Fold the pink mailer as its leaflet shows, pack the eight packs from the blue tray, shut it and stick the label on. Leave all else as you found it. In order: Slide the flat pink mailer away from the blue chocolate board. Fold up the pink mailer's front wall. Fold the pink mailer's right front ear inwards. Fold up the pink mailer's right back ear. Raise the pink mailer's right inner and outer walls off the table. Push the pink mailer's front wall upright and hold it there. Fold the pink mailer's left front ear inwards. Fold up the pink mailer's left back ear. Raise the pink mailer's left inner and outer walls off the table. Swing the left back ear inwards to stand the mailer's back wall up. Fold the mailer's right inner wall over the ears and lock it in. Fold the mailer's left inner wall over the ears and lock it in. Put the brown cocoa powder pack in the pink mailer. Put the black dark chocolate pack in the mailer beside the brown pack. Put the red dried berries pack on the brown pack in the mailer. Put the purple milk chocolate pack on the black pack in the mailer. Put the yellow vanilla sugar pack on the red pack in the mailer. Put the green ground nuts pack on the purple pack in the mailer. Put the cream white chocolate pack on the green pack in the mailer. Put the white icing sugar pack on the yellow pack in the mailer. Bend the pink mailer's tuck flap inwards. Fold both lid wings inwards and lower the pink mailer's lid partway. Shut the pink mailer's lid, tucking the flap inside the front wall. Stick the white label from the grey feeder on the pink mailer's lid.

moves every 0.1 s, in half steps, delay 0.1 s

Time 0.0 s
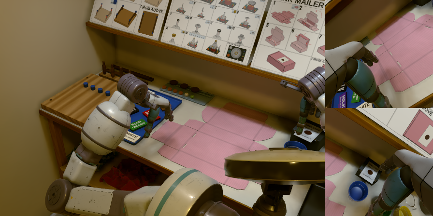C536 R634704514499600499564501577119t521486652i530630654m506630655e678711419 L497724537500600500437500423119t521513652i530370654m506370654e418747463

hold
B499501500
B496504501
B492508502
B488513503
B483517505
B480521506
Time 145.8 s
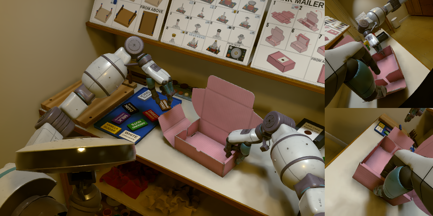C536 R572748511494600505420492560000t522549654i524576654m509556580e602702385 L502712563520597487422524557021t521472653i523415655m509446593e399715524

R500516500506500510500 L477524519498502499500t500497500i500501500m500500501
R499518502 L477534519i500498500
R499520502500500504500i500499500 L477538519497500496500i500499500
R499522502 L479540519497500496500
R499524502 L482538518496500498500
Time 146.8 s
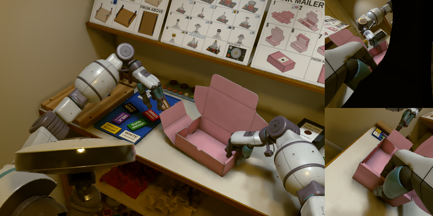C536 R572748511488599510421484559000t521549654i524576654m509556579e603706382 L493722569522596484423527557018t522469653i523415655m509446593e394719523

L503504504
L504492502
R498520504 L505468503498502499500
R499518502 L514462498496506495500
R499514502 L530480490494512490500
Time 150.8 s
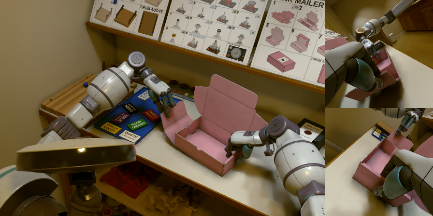C536 R572748511488599509421485559000t522549654i524575653m509557579e603706382 L506727561529592473433539563000t521452654i524432656m509446593e403725522

R512508490499498502500 L499510472500492500500t501491497m500500496
R512508490499496502500 L499508472498492499500m500500496
R512508490 L499510472498494499500m500500496
R511508492499498502500 L499508472498494499500m500500496
R511508492499496502500e501498494 L500508473498492499500
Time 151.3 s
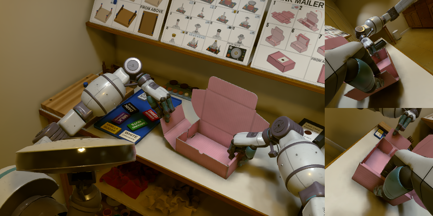C536 R575748508488599509419485557000t521549653i524575653m509557579e603706381 L505729554531592476429539558000t521451653i525432654m509446587e394731520

R512508490 L499508472500492500500m500500496
R512508490499498502500 L499510472500492500500
R512508490499496502500 L500510473498494499500m500500496e469512491
R512508490 L499510472498494499500
R511508492499498502500 L498508474500492500500m500499498
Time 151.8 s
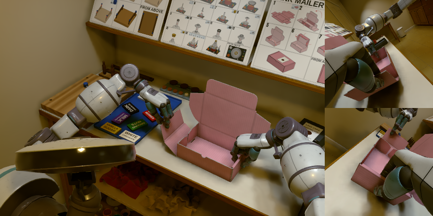C536 R578748506488599508417485554000t521549653i524575653m509557579e603706380 L504730547532592478425539553000t521451653i525432654m509446581e386735518

R511508492499498502500 L499508475500492500500
R510508494 L500506482
hold
hold
hold
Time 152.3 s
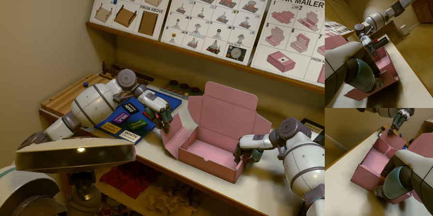C536 R580748504487599508416485552000t521549653i524575653m509557579e603706379 L504732541533592480422539549000t521451653i525432654m509445579e381737516

hold
R502514501 Lt500494498i501507498m500499499
R502520501t502511497i500497499 L502500501t500498499i500503499m500499500
R503528499 Lt500501500i500499500m500501500
R503532499t502510497i500498500 Lm500501501
Rt501510497 L504502502i500499500
R502532501 Lt501501500i500499500
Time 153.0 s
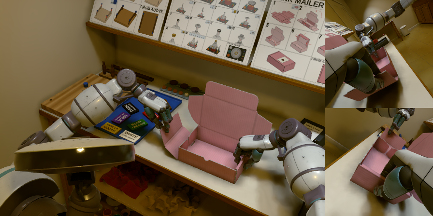C536 R580748504487599509416484552000t521549654i524575653m509557578e603706379 L504731541534592479422539549000t521452653i525431655m509445579e381737516

L503502504t501503500i500497500
L503498504t500508500i499493500m500500502
R500532500 L499482511503500504500t500511500i499490500m500500505
L495464518505500507500t500512500i498488500
L493460528506500510500t500510500i499491500m500501509
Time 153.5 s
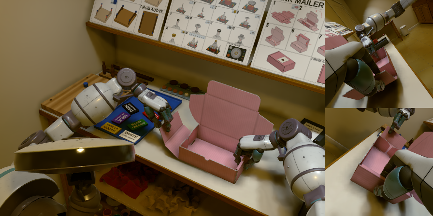C536 R580748504487599509416484552000t521549654i524575654m509557577e603706379 L504729542533592480422538550005t521460653i524424655m509445582e382736517

L488466537505500512500m500500507
L482478553505500512500m500500506
L476492564506500510500
L473518558m500500502
L472534542e485498499
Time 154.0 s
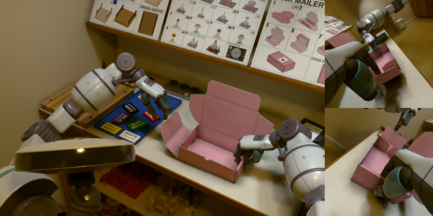C536 R580748504487599509416484552000t521549654i524575654m509557577e603706379 L498721553524596485419529551018t521469653i523415655m509446592e386726521

L484528523
L497512510500500500500
hold
hold
hold
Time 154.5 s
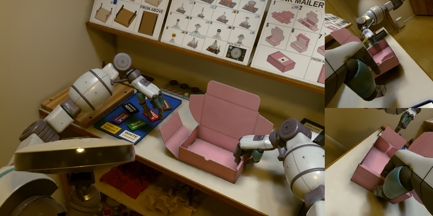C536 R580748504487599509416484552000t521549654i524575654m509557577e603706379 L494726558524596485419528552019t521469653i523415655m509446592e384727520

hold
L503506504
L504506506
hold
hold
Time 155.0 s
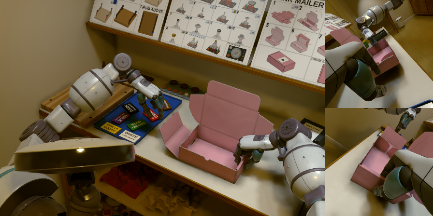C536 R580748504487599509416484552000t521549654i524575654m509557577e603706379 L494726558524596485419528552019t521469653i523415655m509446592e384727520

hold
L506536501496500495500
L510566498493498492500
L517574493490498488500
L527558487489500486500
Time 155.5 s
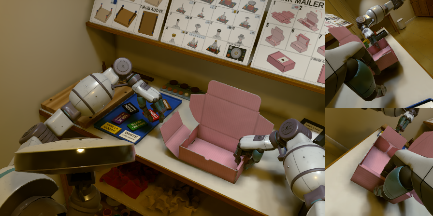C536 R580748504487599509416484552000t521549654i524575654m509557577e603706379 L495733558527595483420531550019t521469653i523415655m509446592e383731519

L537540481489500483500e506540485
L543522477489500483500
L543506477488500480500
L545498478487500477500
L542492479486500479500
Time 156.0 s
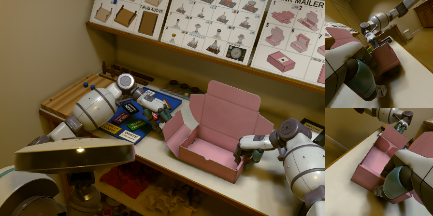C536 R580748504487599509416484552000t521549654i524575654m509557577e603706379 L505740552541587474426549546019t521469653i523415655m509446592e385742515

L540484480489500483500i499499500
L540478480492500489500
L537474481
L524482488
L510496498
